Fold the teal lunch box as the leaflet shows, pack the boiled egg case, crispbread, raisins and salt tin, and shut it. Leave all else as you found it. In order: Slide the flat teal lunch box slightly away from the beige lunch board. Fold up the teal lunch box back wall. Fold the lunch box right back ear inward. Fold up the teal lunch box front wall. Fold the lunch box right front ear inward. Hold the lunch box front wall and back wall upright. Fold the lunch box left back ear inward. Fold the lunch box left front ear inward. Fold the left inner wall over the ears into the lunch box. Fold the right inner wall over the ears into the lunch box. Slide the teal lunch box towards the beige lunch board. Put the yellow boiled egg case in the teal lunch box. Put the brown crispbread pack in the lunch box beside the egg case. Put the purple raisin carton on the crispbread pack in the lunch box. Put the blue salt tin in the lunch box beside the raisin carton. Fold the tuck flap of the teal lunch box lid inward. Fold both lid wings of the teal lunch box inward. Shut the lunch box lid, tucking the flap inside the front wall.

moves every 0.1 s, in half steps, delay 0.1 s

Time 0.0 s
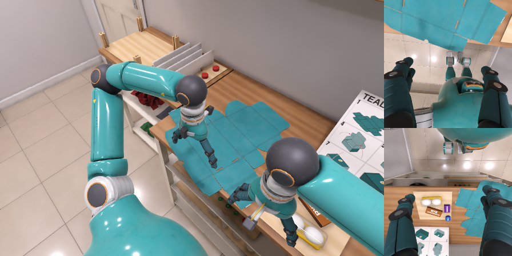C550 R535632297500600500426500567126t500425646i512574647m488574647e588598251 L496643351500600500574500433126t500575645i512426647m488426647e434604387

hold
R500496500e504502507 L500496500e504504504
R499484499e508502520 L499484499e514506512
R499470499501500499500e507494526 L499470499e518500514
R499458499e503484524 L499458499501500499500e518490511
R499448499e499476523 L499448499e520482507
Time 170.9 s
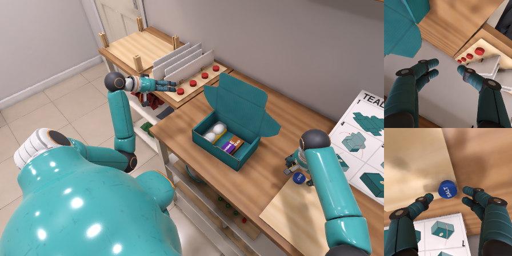C550 R591686351520597511451500587056t500463645i512536646m488536647e573632270 L469653438572551548430547554036t500527645i512475647m488474647e428685368

R505528503500502500500
R504516502
hold
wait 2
R497500500t500505500i500495500m500495500
R494500500
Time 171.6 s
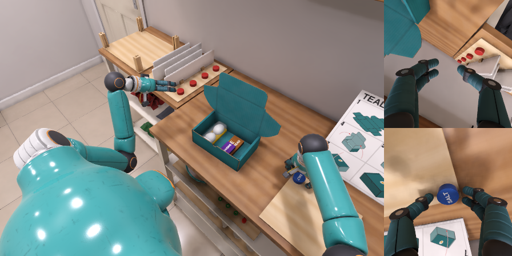C550 R591691351520597510451500587056t500463645i512536646m488536647e573634271 L469653438572551548430547554036t500527645i512475647m488474647e428685368

Rt500505500i500495500m500495500
Rt500505500i500495500m500495500
Rt500505500i500495500m500495500
Rt500505500i500495500m500495500
Rt500505500i500495500m500495500
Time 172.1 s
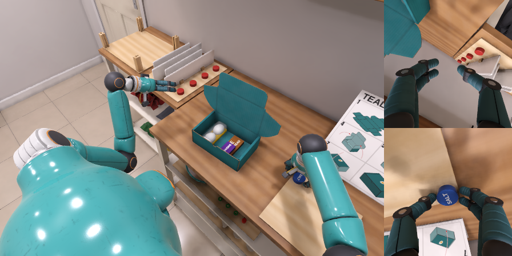C550 R591691351520597510451500587042t500470646i512529646m488529647e573634271 L469653438572551548430547554036t500527645i512475647m488474647e428685368

Rt500505500i500495500m500495500
Rt500501500i500501500m500495500
Rt500502499i500499499m500499499
R498498501t500506498i500496499m500497499
R500486500t500509498i500494499m500495499
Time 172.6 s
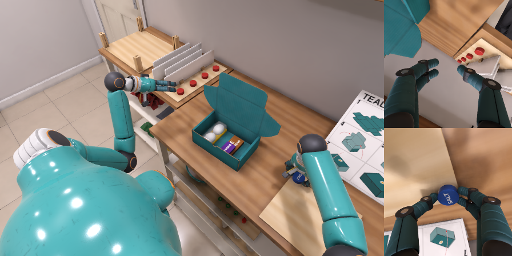C550 R591691351520597510451500587036t500472646i512526647m488524647e573634271 L469653438572551548430547554036t500527645i512475647m488474647e428685368

R500472500t500507499i500495500m500495499
R493458498500498500500i500495499
R482446495500496500500m500494498
R464430492500492500500t500506498
R445420495500488500500
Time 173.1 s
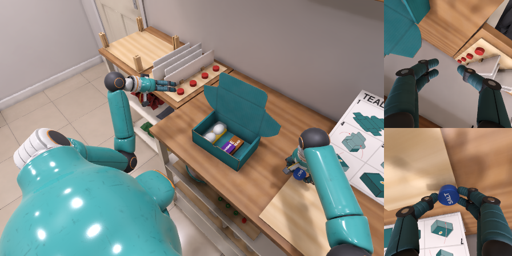C550 R589682351520597511450500587034t500474646i512526647m488524647e574630270 L469653438572551548430547554036t500527645i512475647m488474647e428685368

R420438503500478500500t500507498i500495499
R404462518500470500500t500508498i500494499
R411484547498474501500t500509497i500494498m500494498
R426496576498482501500
R432502589498488501500
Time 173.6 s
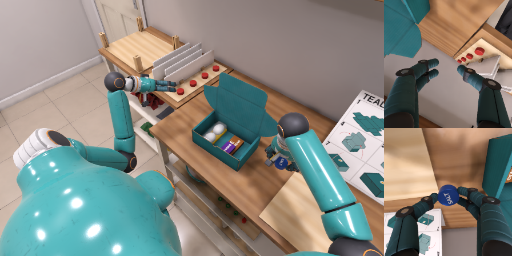C550 R568668355517597515434500575034t500474645i512525647m488524646e573626275 L469653438572551548430547554036t500527645i512475647m488474647e428685368

R432502592500490500500t500508498
R432500592501490502500
R435502589501490502500
R441506578502492499500
R449512566502494499500
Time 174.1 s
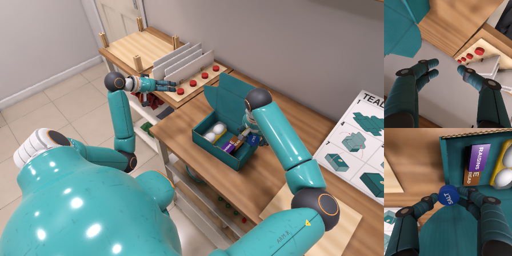C550 R549668381515598516426500567034t500474645i512525646m488524646e561626301 L469653438572551548430547554036t500527645i512475647m488474647e428685368

R457514557
R462516547
R477512525
R494504508
hold
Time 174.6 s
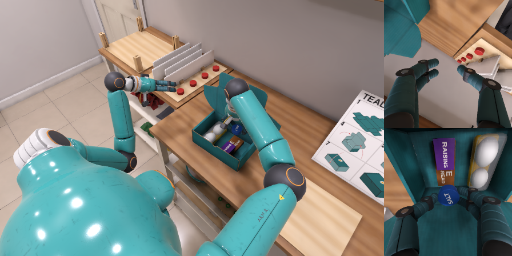C550 R538672395515597517424500565034t500474645i512525646m488524646e550626314 L469653438572551548430547554036t500527645i512475647m488474647e428685368

hold
R500524500e503506497
R500548497
R502556496
R502548499
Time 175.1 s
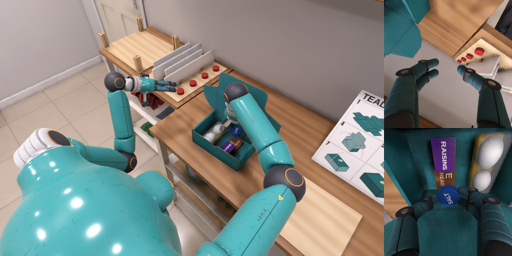C550 R538677394515597517424500565034t500474645i512525646m488524646e551628313 L469653438572551548430547554036t500527645i512475647m488474647e428685368

R500534500
R499522498
R500516500
R500514500
R500510500
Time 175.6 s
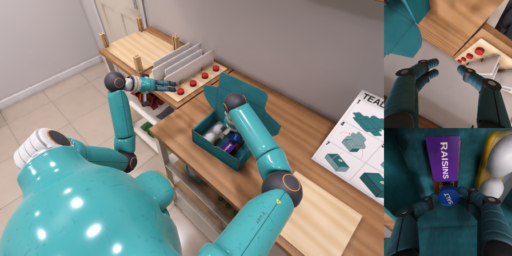C550 R538686394515597517424500565034t500474645i512525646m488524646e550633312 L469653438572551548430547554036t500527645i512475647m488474647e428685368

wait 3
Rt500504499i500497499m500497499
Rt500499500i500499500m500499500
Rt500498500i500501500m500501500
Rt500498500i500503500m500503500
Rt500497500i500504500m500504500
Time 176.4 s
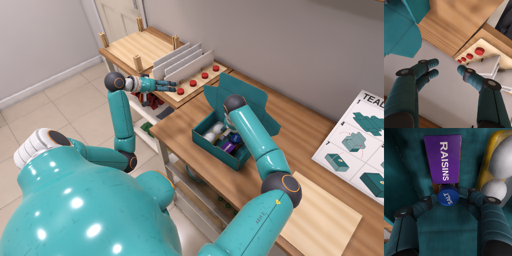C550 R538687394515597517424500565037t500472645i512526646m488525646e550633312 L469653438572551548430547554036t500527645i512475647m488474647e428685368

hold
Rm500503500
hold
R500492500t500499500i500501500m500502500
R500480500
R500462500
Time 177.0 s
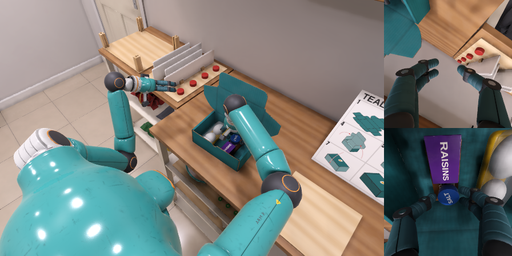C550 R538687394515597517424500565043t500469645i512530646m488530646e550633312 L469653438572551548430547554036t500527645i512475647m488474647e428685368

R499446498
R499436498
R499432498
R500432482507500499500
R500438452521502500500
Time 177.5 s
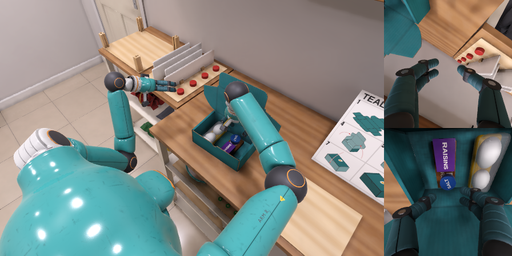C550 R538672394515597517424500565044t500469645i512530646m488530646e551626313 L469653438572551548430547554036t500527645i512475647m488474647e428685368

R503442431530502500500
R505444424534502499500e565500408
R501454438527502500500
R499478469514502501500
hold
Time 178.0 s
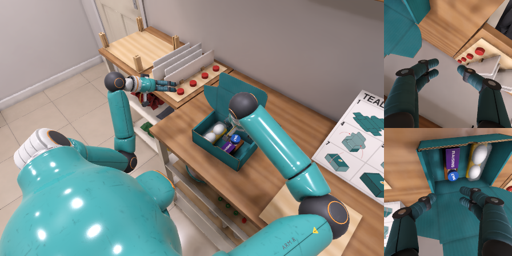C550 R538656378516590541425484564044t500469645i512530646m488530646e566625293 L469653438572550548430547554036t500527645i512475647m488474647e428685368

hold
hold
B498502500
B493508500
B487516499
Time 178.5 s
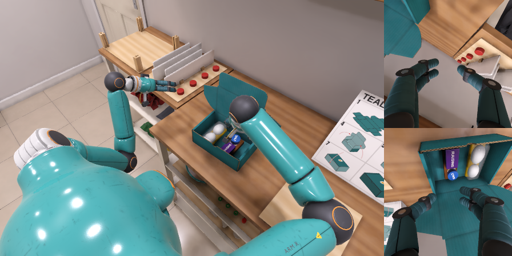C550 R538655378516589543426482564045t500469645i512530646m488530646e566625292 L469653438572551548430547554036t500527645i512475647m488474647e428685368

B483522499
B482523500
B486518500
R504500499 B493508500
hold
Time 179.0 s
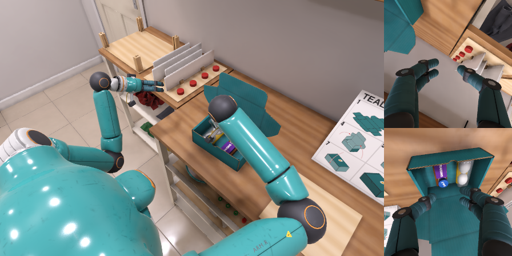C550 R524655378516589542426483565045t500469645i512530646m488530646e553625293 L455653439572550548431547554036t500527645i512475647m488474647e415685368

hold
hold
hold
hold
hold
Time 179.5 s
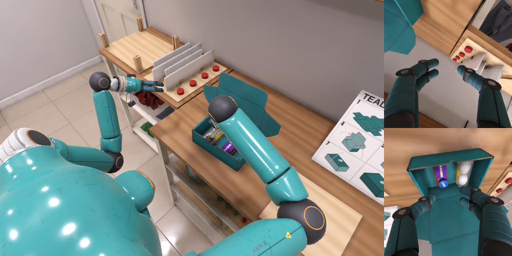C550 R525655378516589542426483565045t500469645i512530646m488530646e553625292 L456653438572551548430547554036t500527645i512475647m488474647e415685368

hold
R523484499497514521500t500501500i500499500m500499500 L516490500508518506500t500502501i500497500m500498500e473494527
R544466496492528542500t500504500i500498500m500498500 L530478498516536510500e444486555
R554462495491530550500t500503500i500497500m500497500 L536474498518542511500t500502500i500498500e437476564
R554464495491530550500i500498500m500498500 L536478498518544511500e441468563
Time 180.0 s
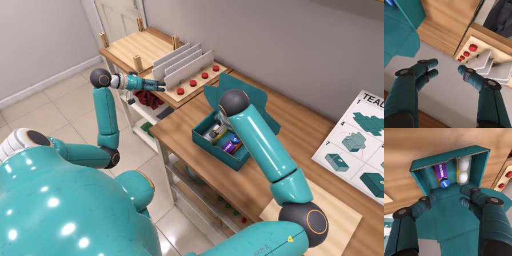C550 R529652377506592539436474573043t500470645i512530646m488530646e554624291 L459650438576551541437541566039t500528646i512473647m488473647e409684374

R556462494493532549500t500505499i500496500m500496500 L536474498519544513500e446460563
R553464493493532549500t500501500i500499500m500499500 L534476496518542511500e464456559
R553464493491532548500t500504499i500497499m500497499 L537474497518542511500e472450556
R556464494491532548500t500499500i500499500m500499500 L537474497518544511500e485446553
R554464495493532549500 L536472498518544511500
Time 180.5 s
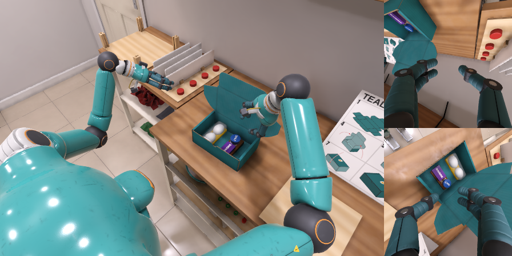C550 R543642375473590535478459589035t500474645i512526646m488526646e555623288 L470644436581555518466521592040t500529645i512472647m488472647e396673391

R551470495491532550500t500498501i500501501 L538476498518542511500e510442545
R547472501491532548500 L544480498521542511500e507438542
R540476510491532548500 L548488500519542513500
R534478518493532549500 L551494500518542511500
R534484521491532550500 L554498500518542511500
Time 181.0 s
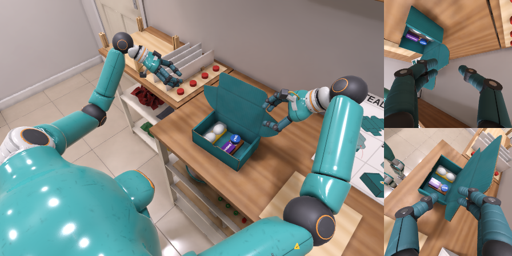C550 R556632375445573541525467591036t500473646i512527647m488526646e554619291 L481638436577564496504501600040t500529645i512472647m488472647e400656403

R533484522491530548500 L557498501518542511500
R530484525493530546500 L555498502519542513500
R519494531493528541500 L551500500518540511500
R508502539494522532500 L547500499516536510500e546436507
R502504533496516522500e470466542 L534500499512526508500e529448506
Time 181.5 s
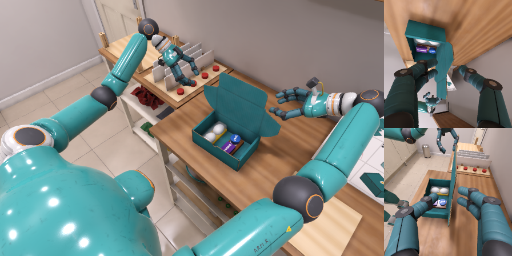C550 R563628382432548555560493580036t500473646i512527647m488526646e549614300 L496638436564574479544488589040t500529645i512472647m488472647e414639407

R499502517498508510500e485482519 L514498504
R500502503
hold
hold
hold
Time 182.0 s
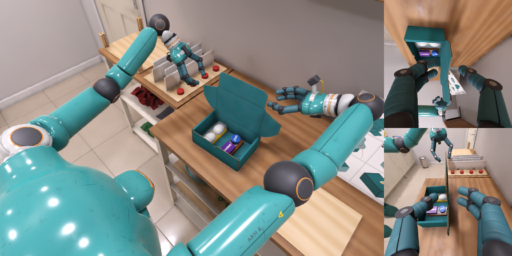C550 R563628387431542559565501576036t500473646i512527647m488526646e546609305 L500638435558578476554485583040t500529645i512472647m488472647e418632408

R490506506t500505500i500495500m500497500e512534484 L500500500
R479510513501500499500m500496500e520556474
R478514511t500505500i500495500
R477514513501500499500t500505500i500495500m500496501
R476512516t500505500i500495500m500496500
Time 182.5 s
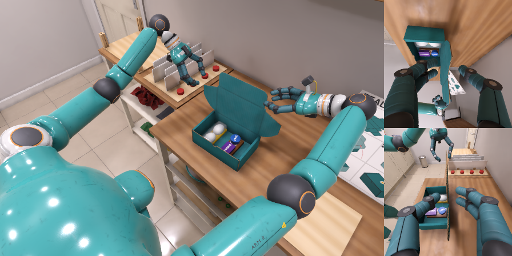C550 R560631389431543559565501576028t500477646i512522647m488522646e548618302 L501638435558577476554485583040t500529645i512472647m488472647e418632408

R478512514503500500500t500505500i500495500m500495500
R485510508t500505500i500495500m500495500
Rt500505500i500495500m500495500
Rt500505500i500495500m500495500
Rt500505500i500494500m500495500
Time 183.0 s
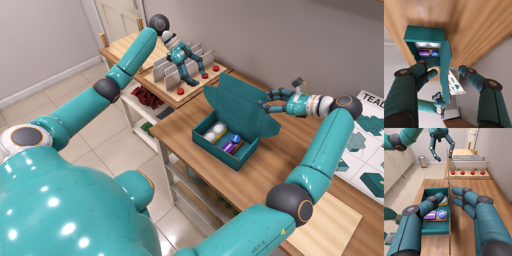C550 R555633392432542560565499576014t500485646i512515647m488516647e549624300 L500638435559577476554485583040t500529645i512472647m488472647e418632408

Rt500505500i500494500m500495500
Rt500505500i500494500m500495500
Rt500505500i500494500m500495500
Rt500501500i500499500m500495500
Rt500502499i500497499m500499500
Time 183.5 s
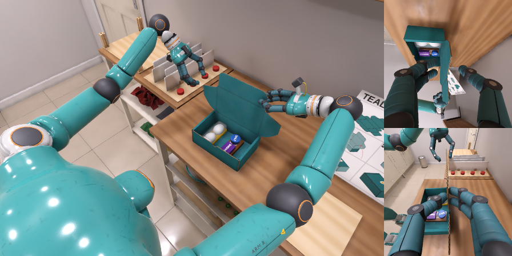C550 R555633392432542560565499576001t500491646i512509648m488509647e549624300 L500638436559577476554485583040t500529645i512472647m488472647e418632408

Rt500512494i500489495m500492496
Rt500523488i500482491m500484492
Rt500529481i500476487m500479488
Rt500528482
Rm500479489
hold
Ri500476487
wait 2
R501498499
hold
R501498499
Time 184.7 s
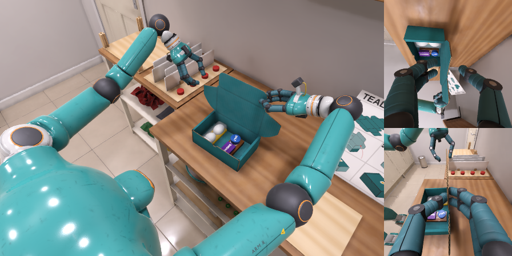C550 R555633392432542560565499576000t500493645i512507647m488507646e549624300 L500638436559577476554485583040t500529645i512472647m488472647e418632408

hold
hold
R496502493515500487500
R491504487531500472500
R490506482539500466500
R488506481542502463500
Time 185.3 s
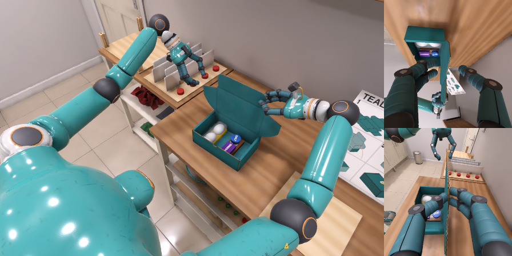C550 R554633390437541566564479574000t500493645i512508647m488506646e551631294 L500638436559577476554485583040t500529645i512472647m488472647e418632408

R487510482543502462500
R490514485543500462500t500527483i500474486m500482490
R491518487543500462500e494556451
R492522488545500460500i500471484e490556453
R494524490544500459500e483560462
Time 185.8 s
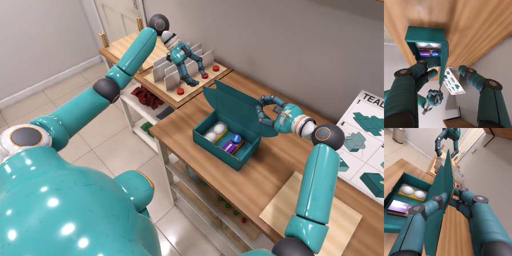C550 R551635386451530582548431554000t500494645i512511648m488505646e552648278 L500638435559577476554485583040t500529645i512472647m488472647e418632408

R495528491542500460500e476562470
R498530494542500460500
R500532494544502459500
R502532496545502460500t500525484m500481490
R502532496543502462500
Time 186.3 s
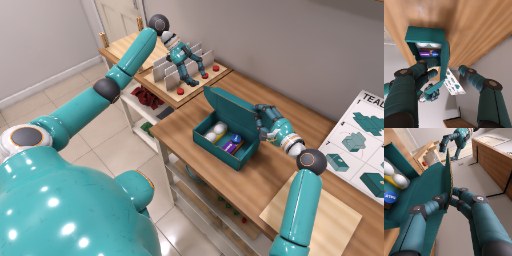C550 R549640384458510590516403518000t500495645i512510647m488507646e546664270 L500638435559577476554485583040t500529645i512472647m488472647e418632408

R504532499542502460500
R507532502542502460500
R508532503543502462500
R508530506543502462500
R509530508542502460500
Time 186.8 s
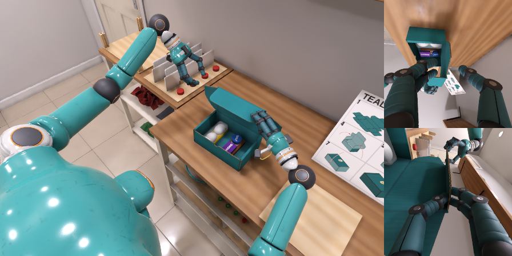C550 R549645384458486590481405476000t500494645i512509647m488507646e533676273 L500638435559577476554485583040t500529645i512472647m488472647e418632408

R511528509542502460500m500479489
R508524509531502472500
R504514504513500488500
hold
hold
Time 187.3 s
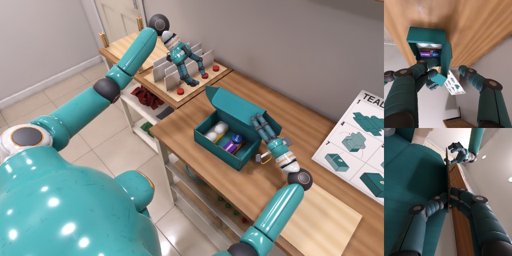C550 R550649385453473584459422452000t500494645i512508647m488507646e528677282 L500638435559577476554485583040t500529645i512472647m488472647e418632408

R501508501
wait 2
R501506501t500518490i500480490m500485492
R500506500t500505498i500494498m500495498
R499502499t500499500i500501500m500501500
R497498497t500498500i500502500m500502500
R493496495t500497500i500502500m500503500
R492494494t500495500i500502499m500504500
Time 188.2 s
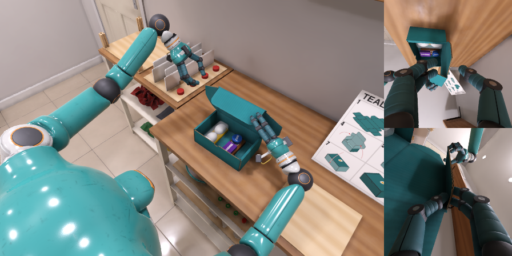C550 R550648385453473584459422452002t500492645i512513648m488509647e528677281 L500638435559577476554485583040t500529645i512472647m488472647e418632408

R492492494t500487500i500510498m500512500
R492490494t500480500i500519497m500519500
R491486492t500474500i500526497m500525500
R492486491t500472500i500534496m500527500
R492486491t500479500i500532495m500521500
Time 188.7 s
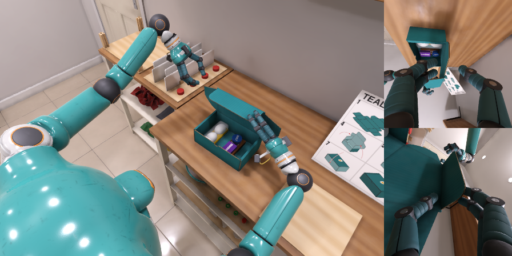C550 R548644382453473584459422453049t500467646i512536646m488531647e527679279 L500638436559577476554485583040t500529645i512472647m488472647e418632408

R495488488i500517498
R509494476i500499502
R525498462i500491504e515498471
R533494455i500491503
R532486458
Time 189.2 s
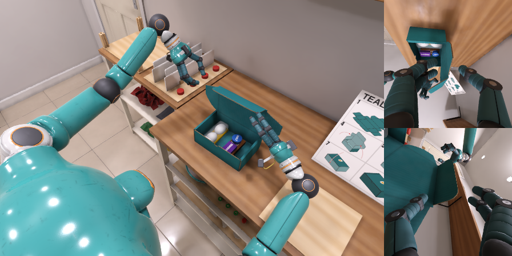C550 R550642376453473584459422453081t500451646i512552646m488548647e529679275 L500638436559577476554485583040t500529645i512472647m488472647e418632408

R533470465
R531460472
R519472483i500499500
hold
R500500500
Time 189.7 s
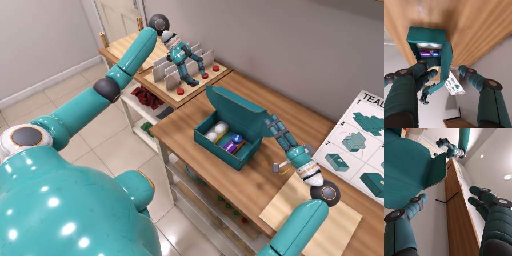C550 R558635368453473584459422453080t500451646i512549647m488548647e534676270 L500638435559577476554485583040t500529645i512472647m488472647e418632408

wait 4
R499502501
hold
hold
hold
R508500503496494477500t500508500i500491500m500493500
